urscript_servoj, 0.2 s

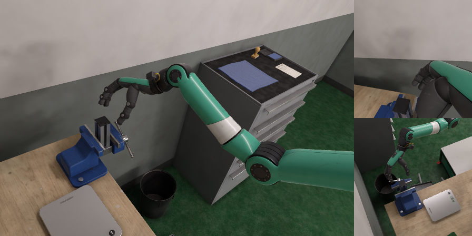R joints -11 46 67 23 -68 25, 873 292 1097, 0 61 -79, 100 0 0, 90, tips 21 3 154, 30 113 155, 6 113 154. Camera 273 660 1691, 49 -59 -64, -64 -74 18
servoj([-0.1965, 0.8107, 1.1777, 0.3963, -1.1906, 0.4332])
rq_move(62)
set_thumb([0.021, 0.003, 0.154])
set_index([0.030, 0.113, 0.155])
set_middle([0.006, 0.113, 0.154])

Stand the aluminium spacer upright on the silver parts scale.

servoj([-0.2014, 0.8102, 1.1634, 0.3955, -1.1753, 0.4318])
rq_move(87)
set_thumb([0.021, 0.009, 0.154])
set_index([0.030, 0.104, 0.155])
set_middle([0.006, 0.102, 0.154])
